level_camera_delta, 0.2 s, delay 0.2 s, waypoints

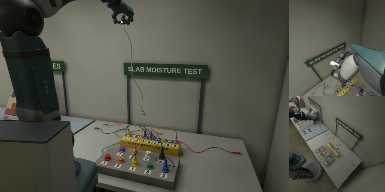R -107 -107 948, -27 64 72, 95 2 33, 3, tips 18 34 107, 18 57 108, 7 46 62. Base. Camera 597, 0 25 97, 100 0 0

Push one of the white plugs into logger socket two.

R408500524500477500497t502515492i504486490m499499501 B500500500
